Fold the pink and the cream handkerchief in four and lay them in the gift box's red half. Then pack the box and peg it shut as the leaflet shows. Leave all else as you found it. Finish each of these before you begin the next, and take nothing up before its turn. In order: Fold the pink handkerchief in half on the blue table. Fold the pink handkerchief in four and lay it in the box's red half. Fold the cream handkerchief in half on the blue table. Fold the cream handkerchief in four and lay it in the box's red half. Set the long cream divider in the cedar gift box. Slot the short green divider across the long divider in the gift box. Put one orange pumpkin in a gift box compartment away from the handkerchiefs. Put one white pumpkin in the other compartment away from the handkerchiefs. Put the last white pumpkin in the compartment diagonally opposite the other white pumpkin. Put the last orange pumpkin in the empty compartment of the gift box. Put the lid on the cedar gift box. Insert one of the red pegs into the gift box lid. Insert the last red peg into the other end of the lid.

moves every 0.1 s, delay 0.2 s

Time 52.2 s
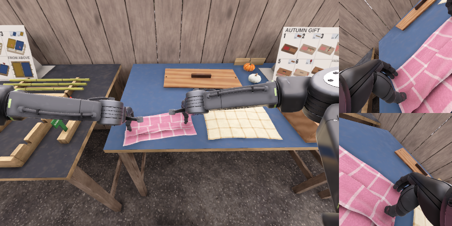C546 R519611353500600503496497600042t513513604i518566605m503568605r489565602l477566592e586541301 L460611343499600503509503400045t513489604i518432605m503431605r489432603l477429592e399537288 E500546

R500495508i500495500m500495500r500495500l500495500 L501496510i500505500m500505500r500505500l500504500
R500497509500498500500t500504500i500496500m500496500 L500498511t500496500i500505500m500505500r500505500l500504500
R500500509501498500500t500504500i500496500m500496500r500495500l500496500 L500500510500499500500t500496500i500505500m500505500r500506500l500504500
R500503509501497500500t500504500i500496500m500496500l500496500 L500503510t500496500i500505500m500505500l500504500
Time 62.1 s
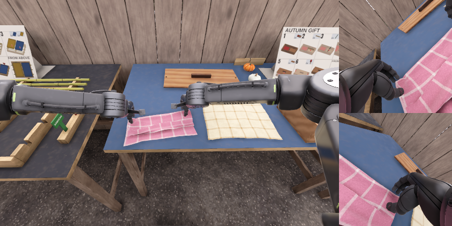C546 R519610359499600504489496599034t512516604i518563605m503563605r489563602l476565592e586542301 L461609347499600505511505401027t513480604i518441605m503441605r489441602l477439592e401537290 E500546

R500504499r500502500 L501506497t500506500i500494500m500494500r500494500l500494500
R500504499 L501506497
R500504499 L500506498t500503500
R500503499 L500505498
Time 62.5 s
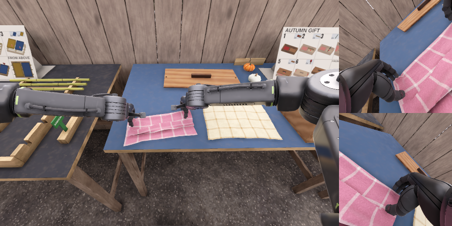C546 R519612359499600504489496599040t512513604i518566605m503565605r489566602l477568592e586543301 L462611346499600505511505401039t512486604i518435605m503435605r489435602l477433592e401538290 E500546

R501503499 L500505498
hold
L500502499
R500500499
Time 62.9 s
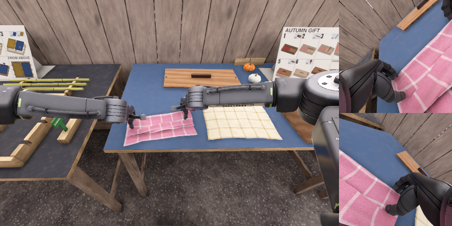C546 R519613359499600504489496599040t512513604i518566605m503565605r489566602l477568592e586544301 L461613346499600504511505401040t512487604i518435605m503435605r489434602l477432592e401539291 E500546

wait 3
R500500499 L501500499
R500501499 L501501499
R500502499501499500500
R500503499 L500502499500499500500
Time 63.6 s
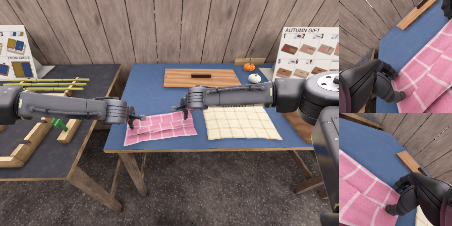C546 R519613359499600504489496599040t512513604i518566605m503565605r489566602l477568592e585544301 L461613346499600505511505401040t512487604i518435605m503435605r489434602l477432592e401540291 E500546

R501503499 L500502499
R501502499 L500503499
R501503499 L500503500
hold
